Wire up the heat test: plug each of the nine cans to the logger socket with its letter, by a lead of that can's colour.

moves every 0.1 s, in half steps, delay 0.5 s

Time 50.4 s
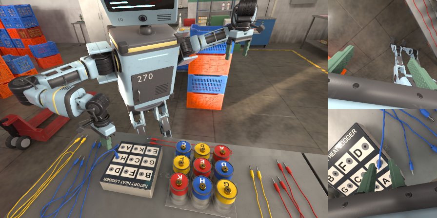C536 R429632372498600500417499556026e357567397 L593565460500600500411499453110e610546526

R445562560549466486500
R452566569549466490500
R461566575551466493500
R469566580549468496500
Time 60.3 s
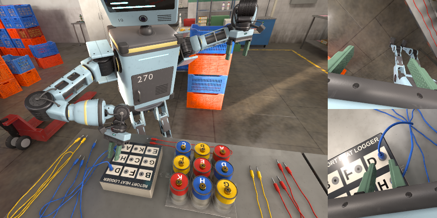C536 R439638367478585452409501542026e374577384 L593565460500600500411499453110e611546526

R441510506555478486500
R439520507557478487500
R436532508557478489500
R435548510557478493500
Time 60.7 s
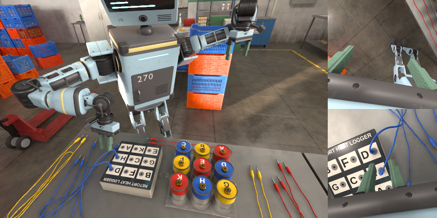C536 R430631369493598480405500530026e356569398 L593565460500600500411499453110e610546526

R436562508558478496500
R434570508559478498500
R432572507556478501500
R434572503550478503500e564550449
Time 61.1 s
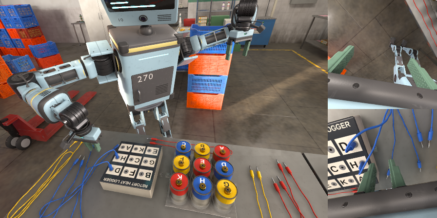C536 R417634370504597522401500515026e352568403 L593565460500600499411499453110e610546526

R435570501546480504500e574556452
R444560499535486504500
R457548500524490504500
R471532501511494505500
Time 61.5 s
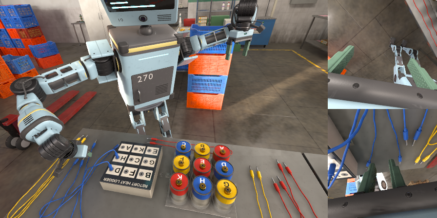C536 R403648372500579562400501499026e361576394 L593565460500600500411499453110e610546526

R489512500503496503500
hold
hold
R499508517497506501496
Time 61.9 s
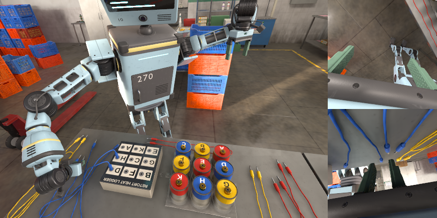C536 R391661372490556582401502487026e375587386 L593565460500600500411499453110e610546526

R499516534496510500500
R497518538497508501500
R498516527
R498514514
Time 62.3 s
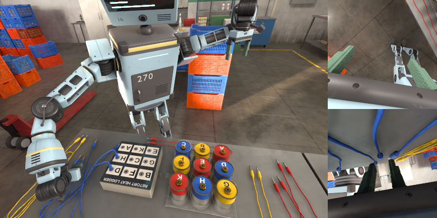C536 R388664372488553584401501485026e376589386 L593565460500600500411499453110e610546526

R500510504
R500510500
R500510500
R500508500
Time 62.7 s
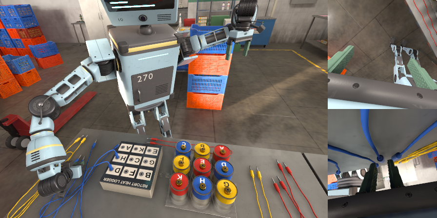C536 R388667378491554583401500490022e371588389 L593565460500600500411499453110e610546526

hold
hold
hold
R500502500498500499478
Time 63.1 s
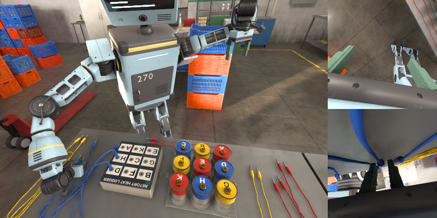C536 R388670379491554583401500490022e372589389 L593565460500600500411499453110e610546526

R503496499496500500500
R515468500489502500500
R529438499483504499500
R544420498473504498500
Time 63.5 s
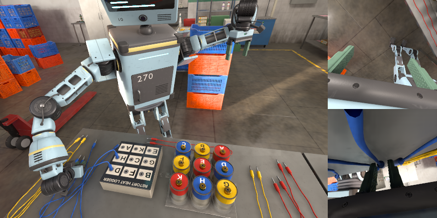C536 R388670379492554584401500490022e372589389 L593565460500600500411499453110e610546526

R557416497465506496500
R565414494460508497500
R570416494458508496500
R574420494456508497500
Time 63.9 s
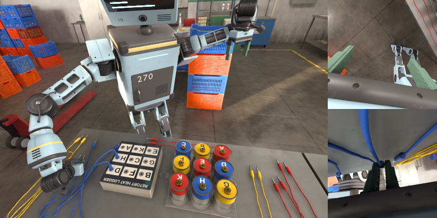C536 R391663379493560580400499491012e366584391 L593565460500600500411499453110e610546526

R578424493453510498500
R584428491448510500500
R587432488445510501500
R590444487444510501500
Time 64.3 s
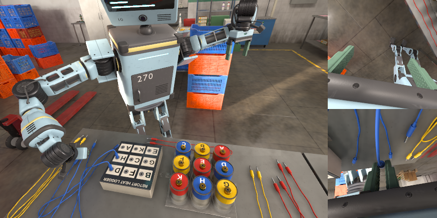C536 R404645378497581559400500496012e355572399 L593565460500600500411499453110e610546526

R591456488441510502500e533494462
R591472488439510505500
R591484488441510506500
R591500488441512506500
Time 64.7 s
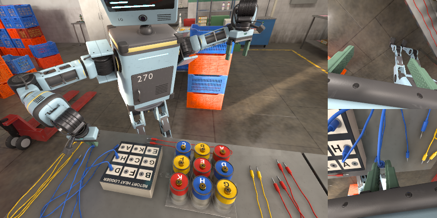C536 R421629377500597524400499503012e353568401 L593565460500600500411499453110e610546526

R587516488443512507500
R571546490452508506500
R550574494465506505500e590554465
R525578497480504502500e551544486
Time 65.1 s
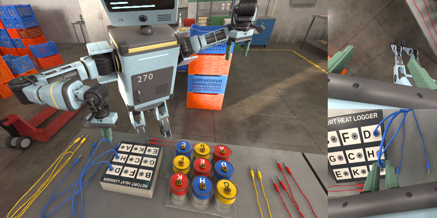C536 R441622374497598480401499511012e365568390 L593565460500600500411499453110e610546526

R507562499
R500534500
R498512499
hold
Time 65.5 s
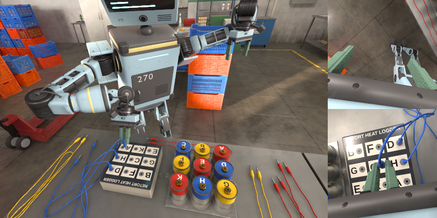C536 R456631372490585448402500518012e388578377 L593565460500600500411499453110e611546526

hold
hold
R498508499
R498516499
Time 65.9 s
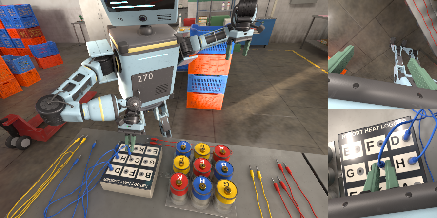C536 R457640372490583445402500518012e390582377 L593565460500600500411500453110e610546526

R500516500501500503500
R499512502
R499512502
R500510500
R500506500
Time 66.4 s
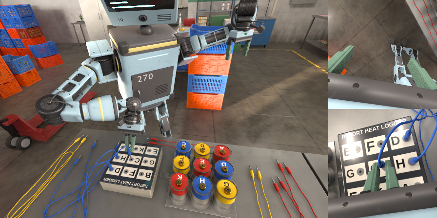C536 R457641372490583445402500518012e390583377 L593565460500600500411499453110e610546526

hold
hold
hold
R500502500
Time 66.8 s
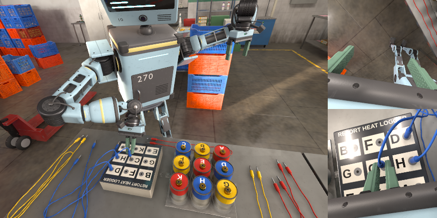C536 R457644372489583445402499518012e391584377 L593565460500600500411499453110e610546526

R500506500
R500510500
R500512500
R500512500
R498512499
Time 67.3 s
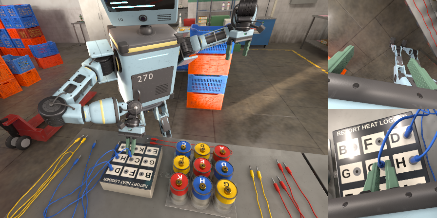C536 R457644372489583445402499518012e391584377 L593565460500600500411499453110e610546526

R498514499
R498514499
R498514499
R498516499
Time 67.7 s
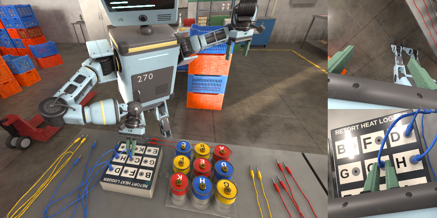C536 R457646372489583445402499519012e391585378 L593565460500600500411499453110e610546526

R499520497
R499522497
R499522497
R498520499
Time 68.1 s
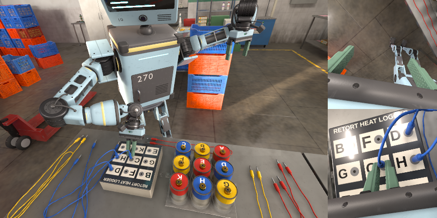C536 R457648372489583445402500518012e391586378 L593565460500600500411499453110e610546526

R498518499
R498518499
R499518497
R498520499
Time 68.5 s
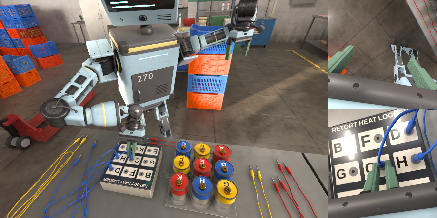C536 R457650372489583445402499519012e391587378 L593566460500600500411499453110e610546526

R498522499
hold
hold
R498514499
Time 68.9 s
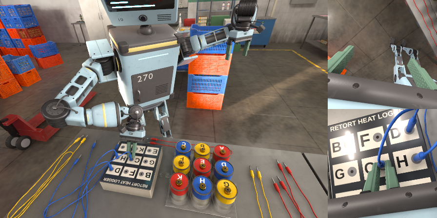C536 R457650372489582444402500519012e391588378 L593565460500600499411499453110e610546526

R498508499
R498506499
R498506499502500501514
hold
hold
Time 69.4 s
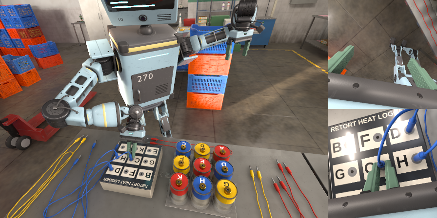C536 R457651372489582444402500519012e391588378 L593566460500600500411499453110e610546526

hold
R502494505500500500509
R505468524
R510440545503500499500
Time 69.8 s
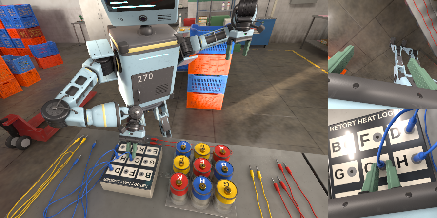C536 R457651372489582445402499519026e391588378 L593565460500600500411499453110e610546526

R504420543509502499500e509472489
R492414525516506498500e492442488
R471438497533512494500e444428505
R452472476548518489500e404442530
